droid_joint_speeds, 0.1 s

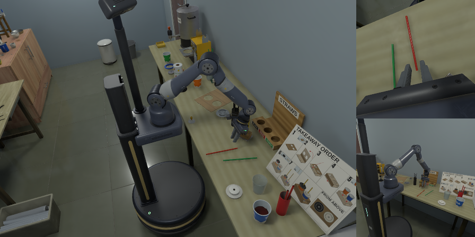R joints 28 59 77 -11 63 -19, 427 -242 864, -36 0 -93, 4 100 -1, 24. Torso joints 570. Base. Camera -84 -1216 1938, 15 76 -63, 95 -28 -11

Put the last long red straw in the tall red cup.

[0.12, 0.22, -0.16, 0.13, -0.09, 0.04, 0.78, 0.000, 0.000, 0.000, 0.00]
